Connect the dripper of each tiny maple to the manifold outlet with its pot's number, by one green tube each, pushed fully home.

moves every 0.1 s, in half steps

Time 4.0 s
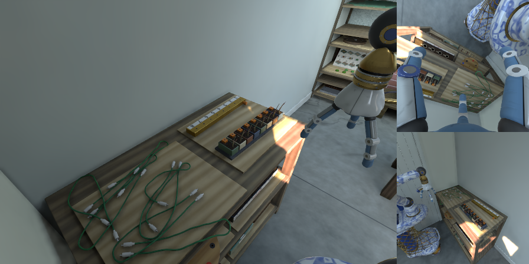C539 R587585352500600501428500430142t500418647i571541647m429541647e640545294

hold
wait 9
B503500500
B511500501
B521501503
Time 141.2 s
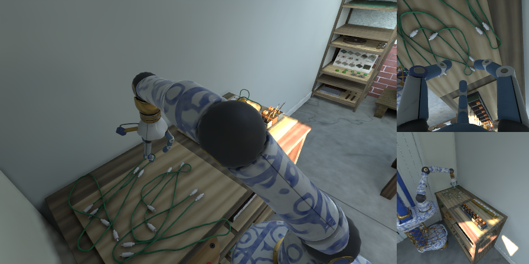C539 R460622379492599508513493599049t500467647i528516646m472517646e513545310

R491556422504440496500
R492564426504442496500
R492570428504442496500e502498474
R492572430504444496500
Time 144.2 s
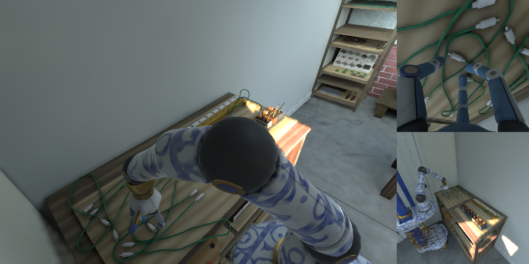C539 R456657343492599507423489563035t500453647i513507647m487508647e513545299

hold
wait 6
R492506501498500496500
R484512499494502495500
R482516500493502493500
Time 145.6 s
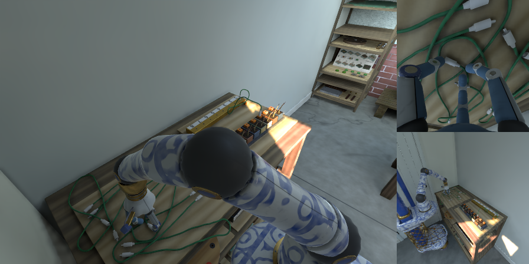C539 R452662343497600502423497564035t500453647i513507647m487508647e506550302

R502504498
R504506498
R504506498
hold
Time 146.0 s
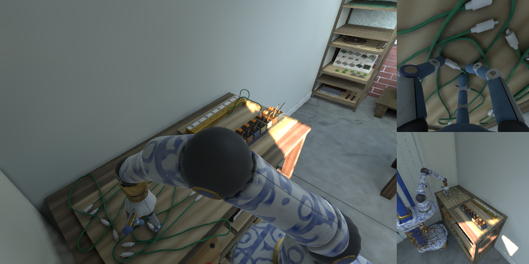C539 R453663342497600502423497564035t500453647i513507647m487508647e506550302

hold
R500502500t500501500
hold
hold
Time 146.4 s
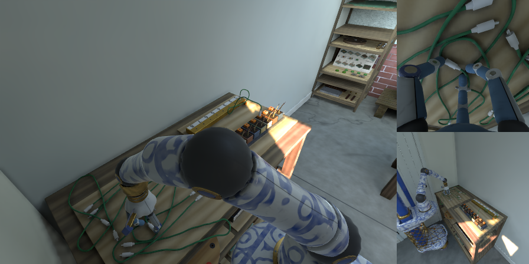C539 R453663342497600502423497564035t500453646i513507647m487508647e506550302

Ri494497500m507496500
Rt500500501
Ri495497500
Rm503498499
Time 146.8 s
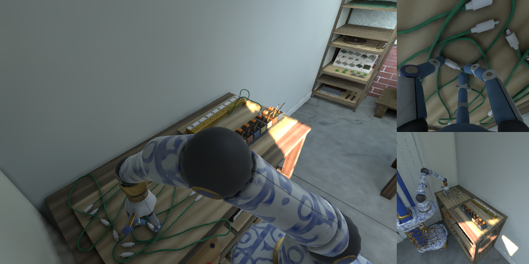C539 R453663342497600502423497564030t500453647i510505648m490505648e506550302

hold
Rt500501500
Rt500501499
Rt500502499
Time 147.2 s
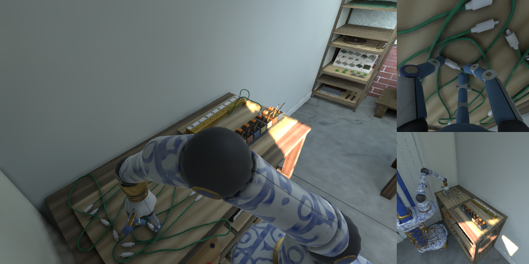C539 R453663342497600502423497564030t500453647i510505648m490505648e506550302

Rt500502499
Rt500502499
hold
Rt500503500
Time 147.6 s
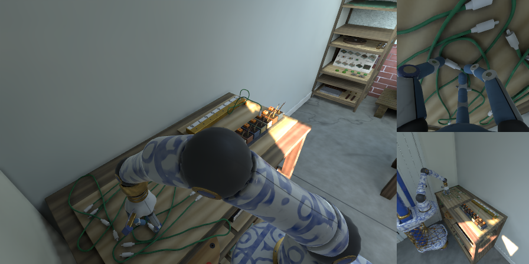C539 R453663342497600502423497564029t500453646i510505648m490505648e506550302

Rt500503501i504502499m497502499
Rt500503502
Rm497502499
Rt500501502
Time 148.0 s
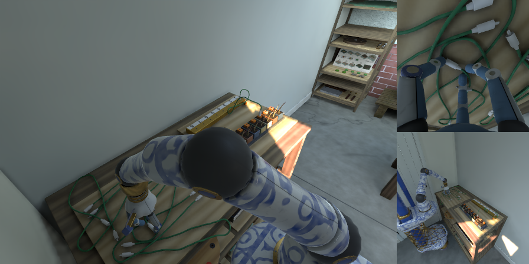C539 R453663342498600501423497564033t500455647i513507647m488507647e506550302

Rt500500501
Rt500499500
Rt500499498
Rt500499497
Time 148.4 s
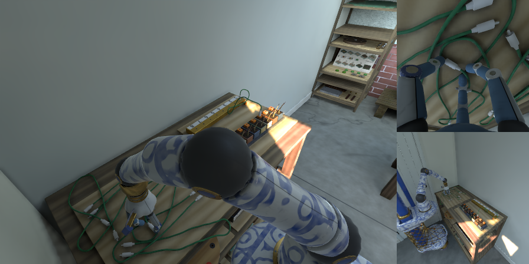C539 R453663342498600501423497564035t500453647i513507647m487507647e506550302

Rt500499496
Rt500500497
Rt500501499
Rt500502503
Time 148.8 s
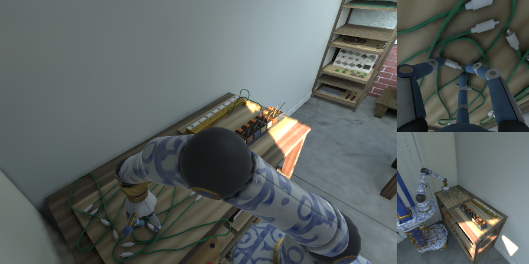C539 R453663342497600502423497564035t500453644i513507647m487507647e506550302

Rt500503505
R500500500t500504506
hold
hold
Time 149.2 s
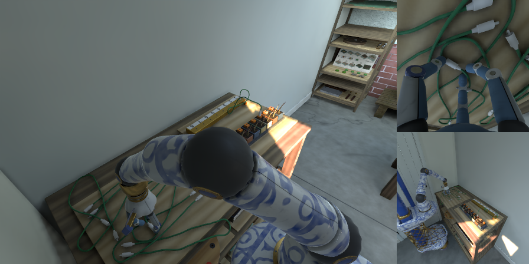C539 R453662342498600501423497564034t500455650i513507647m487507647e506550302

Rt500501499
Rt500500495
R498508500t500498492
R500508500t500497491
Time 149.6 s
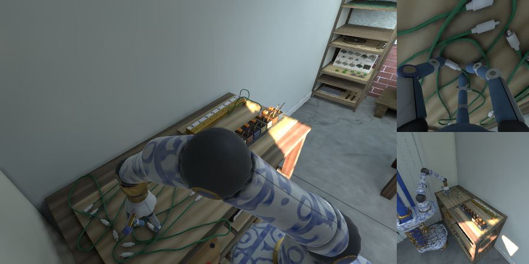C539 R453663342498600501423497564035t500453644i513507647m487507646e506550302

Rt500498493
Rt500499500
Rt500501505
Rt500501507
